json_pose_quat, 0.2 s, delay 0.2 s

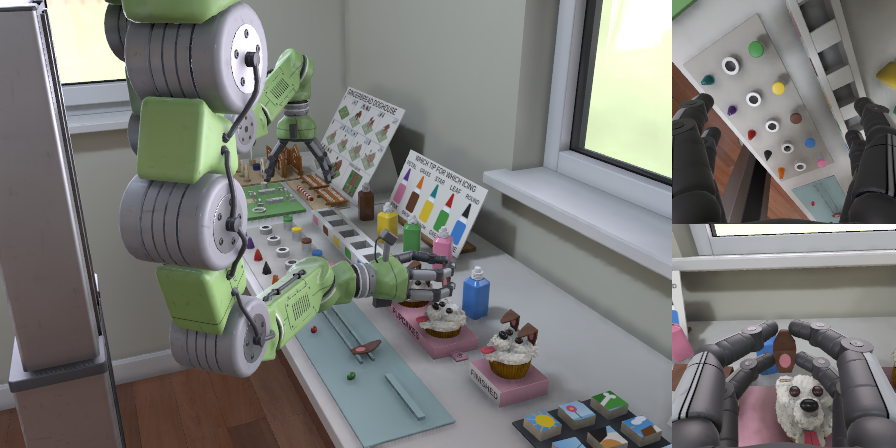R 517 20 119, 99 0 -11, 0 -100 0, 9, tips 19 -12 145, 18 12 145, -18 18 146, -18 -17 146. L 415 539 167, 0 0 -100, 86 -50 0, 126, tips 18 74 147, 18 -74 147, -18 -74 147, -18 74 147. Base. Camera -33 -890 639, 33 87 -37, 93 -36 -2
{"right": {"position": [0.517, 0.020, 0.119], "rotation": [0.001, -0.744, 0.002, -0.668], "gripper": 0.009, "thumb": [0.019, -0.012, 0.145], "index": [0.018, 0.012, 0.145], "middle": [-0.018, 0.018, 0.146], "ring": [-0.018, -0.017, 0.146]}, "left": {"position": [0.415, 0.539, 0.167], "rotation": [0.001, 0.867, 0.498, 0.001], "gripper": 0.126, "thumb": [0.018, 0.074, 0.147], "index": [0.018, -0.074, 0.147], "middle": [-0.018, -0.074, 0.147], "ring": [-0.018, 0.074, 0.147]}, "base": [0.000, 0.000, 0.000]}

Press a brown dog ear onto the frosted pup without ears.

{"right": {"position": [0.522, 0.019, 0.101], "thumb": [0.019, -0.013, 0.145], "middle": [-0.018, 0.012, 0.144], "ring": [-0.018, -0.010, 0.144]}}
